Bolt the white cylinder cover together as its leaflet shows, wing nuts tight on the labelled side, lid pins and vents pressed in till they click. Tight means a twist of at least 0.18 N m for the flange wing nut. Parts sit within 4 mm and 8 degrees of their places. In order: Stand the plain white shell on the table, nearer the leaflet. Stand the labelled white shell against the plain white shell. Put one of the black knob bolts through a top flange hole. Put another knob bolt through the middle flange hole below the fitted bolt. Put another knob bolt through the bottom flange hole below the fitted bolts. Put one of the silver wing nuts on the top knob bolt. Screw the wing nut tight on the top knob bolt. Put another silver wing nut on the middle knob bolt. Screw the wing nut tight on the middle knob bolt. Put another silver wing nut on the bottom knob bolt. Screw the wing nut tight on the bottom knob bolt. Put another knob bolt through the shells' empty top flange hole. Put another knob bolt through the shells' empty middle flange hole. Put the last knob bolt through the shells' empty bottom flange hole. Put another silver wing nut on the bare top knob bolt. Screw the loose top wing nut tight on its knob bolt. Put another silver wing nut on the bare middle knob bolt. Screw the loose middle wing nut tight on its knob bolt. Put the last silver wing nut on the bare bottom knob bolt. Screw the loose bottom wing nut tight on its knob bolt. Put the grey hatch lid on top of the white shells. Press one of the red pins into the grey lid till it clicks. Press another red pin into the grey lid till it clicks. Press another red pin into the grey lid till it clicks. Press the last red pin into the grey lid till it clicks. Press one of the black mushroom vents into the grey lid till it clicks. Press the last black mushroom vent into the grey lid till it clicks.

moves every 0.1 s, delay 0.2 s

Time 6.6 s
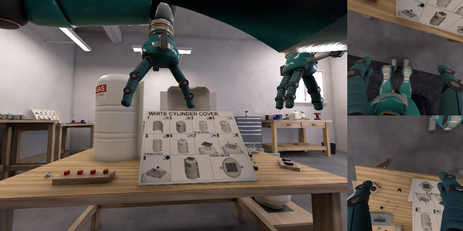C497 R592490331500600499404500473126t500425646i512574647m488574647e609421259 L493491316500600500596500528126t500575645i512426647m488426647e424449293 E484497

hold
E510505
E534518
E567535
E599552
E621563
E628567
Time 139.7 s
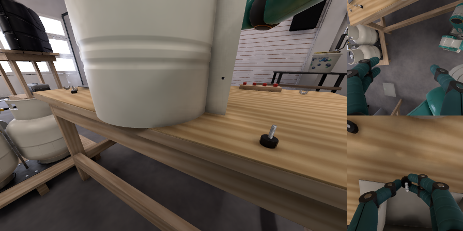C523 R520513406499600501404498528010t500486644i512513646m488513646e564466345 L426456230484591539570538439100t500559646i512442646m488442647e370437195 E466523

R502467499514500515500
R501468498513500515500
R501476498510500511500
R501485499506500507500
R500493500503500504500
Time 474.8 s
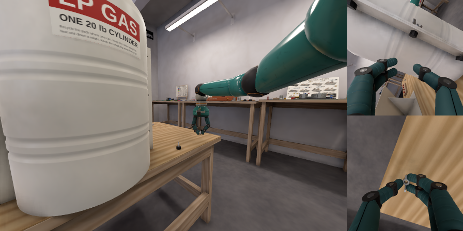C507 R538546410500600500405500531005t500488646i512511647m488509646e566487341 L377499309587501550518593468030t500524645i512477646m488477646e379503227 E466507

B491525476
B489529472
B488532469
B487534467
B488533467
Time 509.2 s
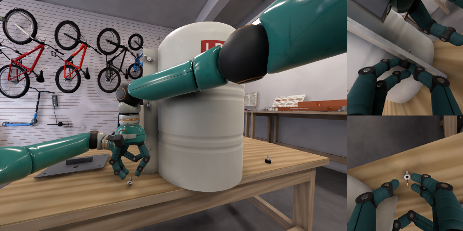C503 R467550334500600500400500496022t500480645i512519646m488519647e533478302 L476541357598512486483586451003t500514645i512483646m488504642e409528291 E506503

R499514501
R500509501
R500505500
hold
R501502500
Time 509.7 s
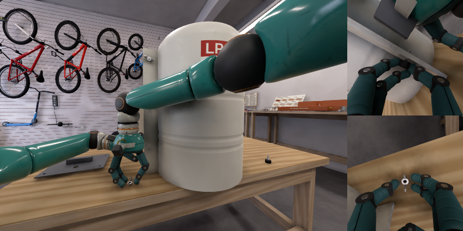C503 R466556335500600500400500496022t500480645i512519646m488519647e531483301 L476541357598512486483586451003t500514645i512483646m488504642e409528291 E506503

Rm500501500
Rt500503500i500496500m500496500
Rt500504500i500495500m500495500
hold
Rt500504500i500495500m500495500
Rt500504500i500495500m500495500
Rt500504500i500495500m500495500
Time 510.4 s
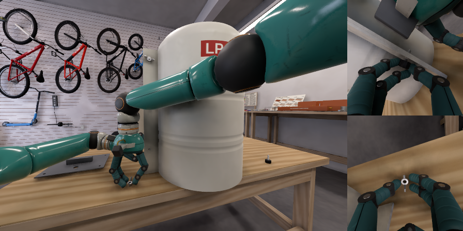C503 R466556335500600500400500496014t500483645i512515646m488515647e531483301 L476541357598512486483586451003t500514645i512483646m488504642e409528291 E506503

Rt500504500i500495500m500495500
Rt500499500i500500499m500495500
Rm500495500
Rt500503499i500497499m500499499
Rt500507498i500494499m500497498
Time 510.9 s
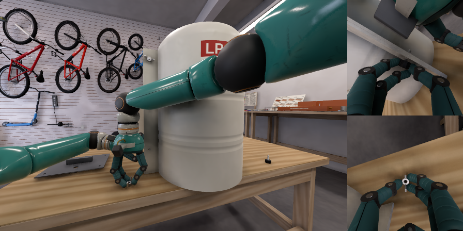C503 R466556335500600500400500496007t500486645i512512647m488509647e531483301 L476541357598512486483586451003t500514645i512483646m488504642e409528291 E506503

hold
hold
hold
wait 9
R501499500
R501496500
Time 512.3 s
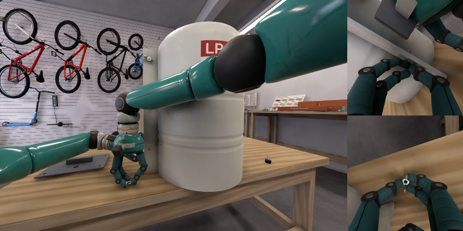C503 R466556335500600500400500496005t500487645i512511647m488508646e531483301 L476541357598512486483586451003t500514645i512483646m488504642e409528291 E506503

R500489500i500494497m500498499
R500482500e501487502
R500481500e503485501
R500485500
R500492500
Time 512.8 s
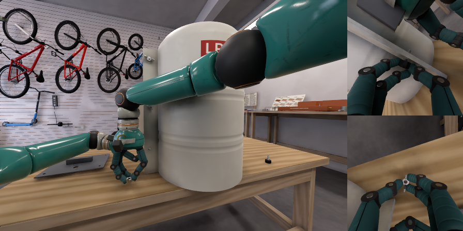C503 R466552335500600500400500496005t500487645i512511646m488508646e531480301 L476541357598511486483586451003t500514645i512483646m488504642e409528291 E506503

hold
hold
R501499500502501501500
R502499500504502503500
R505498500507503505500
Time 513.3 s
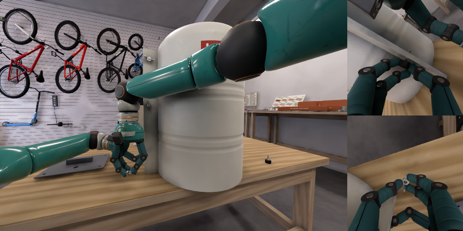C503 R466548335500600500400500496005t500487645i512511646m488507646e532477302 L476541357598512486483586451003t500514645i512483646m488504642e409528291 E506503

R508497499511505507500
R510496499515507511500m500499500
R512496498517508513500 Lt500487494i500518493
R513495497518508514500
R513495497518508514500
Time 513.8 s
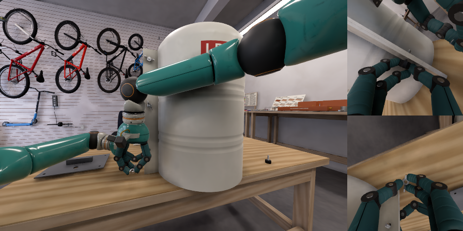C503 R469547335489598518401488503005t500487645i512511646m488508646e546473305 L476541357598511486483586451003t500514645i512483646m488504642e409528291 E506503

R513496497519508514500
R512497497519508514500 Lt500486494i500519493m500502499
R512497498519509514500 Lt500485493
R512496499519509514500 Lt500484493i500520492m500503499
R512496498520509514500 Li500521492
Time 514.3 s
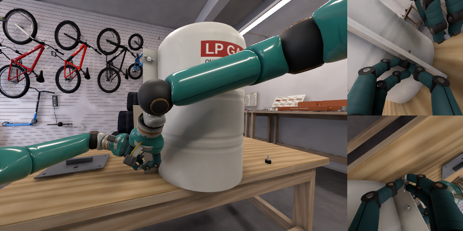C503 R476544334470579553409460508005t500487645i512511646m488508646e564473306 L476541357598512486483586451003t500514645i512483646m488504642e409528291 E506503

R512496498522509515500e509532496
R512495499523510516500e505534495
R512496499522510516500e501537493
R511497498520509514500e499534493
R509497499518507512500e496528493
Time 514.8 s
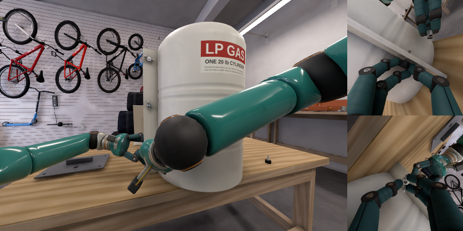C503 R482541334464544583425434503005t500487645i512511646m488508646e571489305 L476541357598512486483586451002t500513645i512483646m488505642e409528291 E506503

R507498499513505509500e496520494
R505499500508504506500e496512496
R502499500e497506498
R500500500502501500500
hold
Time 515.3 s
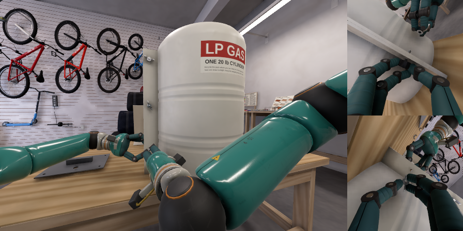C503 R487539334469512594440420491005t500487645i512511646m488508646e570502301 L476541357598512486483586451002t500513645i512483646m488505642e409528291 E506503

hold
R497500503
R494499507500501501500
R490499511501503501500
R487499514501503501500
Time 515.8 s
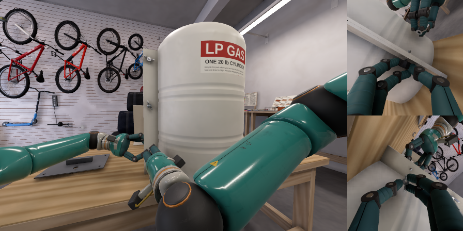C503 R486539334470511595440420490005t500487645i512511646m488508646e569503301 L476541357598512486483586451002t500513645i512483647m488505642e409528291 E506503

R488499515501502501500
R492500513e491497502
R495500510500501500500
R497499506
hold
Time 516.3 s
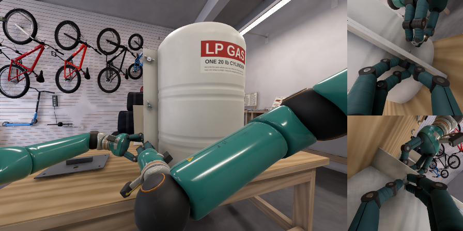C503 R481538341474508596441420491005t500487645i512511646m488508646e563503301 L476541357598512486483585451002t500513645i512483647m488505642e409528291 E506503

hold
hold
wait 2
R500500501
R499500503
R499499503
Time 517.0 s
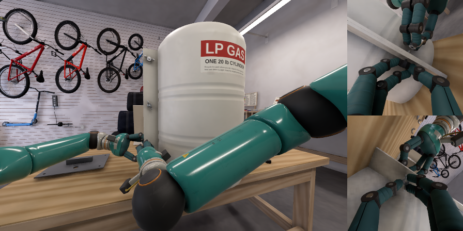C503 R480538343474509596441420492005t500487645i512511646m488508646e562503302 L476541357598512486483586451002t500513645i512483647m488505642e409528291 E506503

R499499503
R499499503
R499500503
R499500502
R499500502
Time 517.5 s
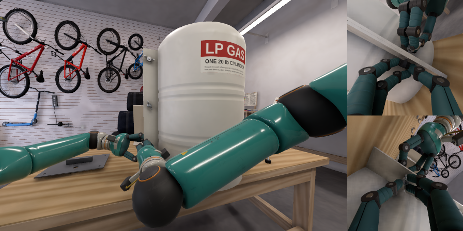C503 R480537345475509596441420492005t500487645i512511646m488508646e562503302 L476541357598512486483586451002t500513645i512483647m488505642e409528291 E506503

hold
hold
hold
R500500502 Lt500485493i500522490
R499500503
R499500504499500503500
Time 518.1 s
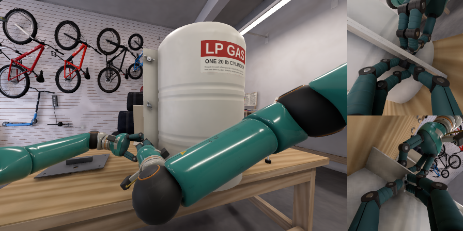C503 R479537345475509596441420492005t500487645i512511646m488508646e562503302 L476541357598512486483585451002t500513645i512483647m488505642e409528291 E506503

R499500503498500506500
R500500502497499511500
R500500501496499514500e507506497 Lm500503498
R500500500495500516500 Lt500483493i500523490m500504498
R500500500495500516500
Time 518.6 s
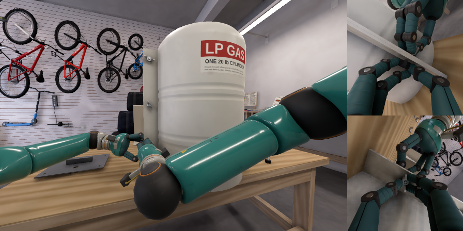C503 R479538347473509596449414494005t500487645i512510646m488508646e563504301 L476541357598511486483586451002t500513645i512483646m488505642e409528291 E506503

R500501500495500517500e508508496 Lt500483492m500504498
R500501500495499516500
R500500500496499513500
R500500501497500510500
R500500501498500506500
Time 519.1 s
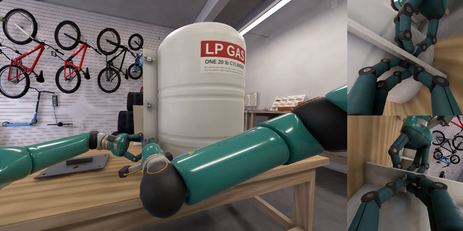C503 R479538347470510595477403503005t500487645i512510646m488508646e567509299 L476541357598512486483586451002t500513645i512483646m488506641e409528291 E506503

hold
R500500500
hold
Rt500504499i500496499
Rt500501500i500499500m500499500
Rt500499500i500501500m500501500
Rt500498500i500502500m500502500
Rt500497500i500503500m500504500
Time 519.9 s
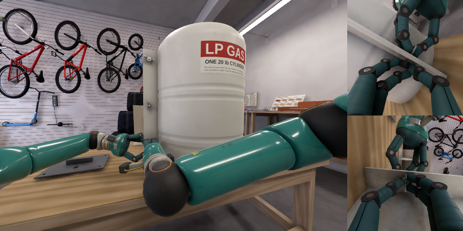C503 R479538347469510594487401506006t500487646i512511646m488508647e569511298 L476541357598512486483586451002t500513645i512483646m488506641e409528291 E506503

Rt500496500i500505500m500505500
Rt500496500i500507500m500507500
Ri500507501m500506500
Ri500507501
Ri500506501
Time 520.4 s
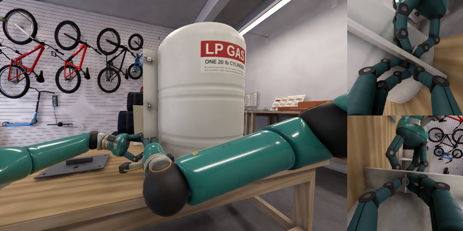C503 R479538347469510594487401506015t500482646i512515646m488514646e569511298 L476541357598512486483586451002t500513645i512483646m488506641e409528291 E506503

hold
hold
hold
R501500498
R502500494i500503502
R503501489499501501500i500499501
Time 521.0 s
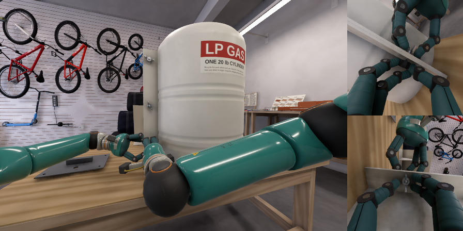C503 R479538347469510594487401506021t500481646i512520646m488518647e569511298 L476541357598512486483586451002t500513645i512483646m488506641e409528291 E506503

R504502485498502502500i500496500e501504499
R504506483495503505500e500507497
R503510483492504507500
R502511486493503506500
R501509490495503505500
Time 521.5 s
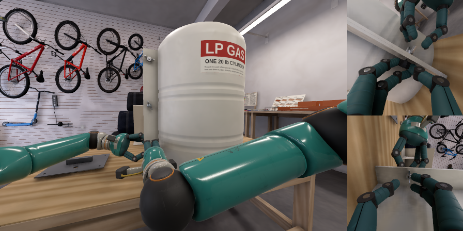C503 R481540339471514595492401512020t500481646i512519647m488518647e570513297 L476541357598512486483586451002t500513645i512483646m488506641e409528291 E506503

R501504495497502503500
hold
hold
Lt500483493i500524489
hold
Rt500505501i500498502m500498502
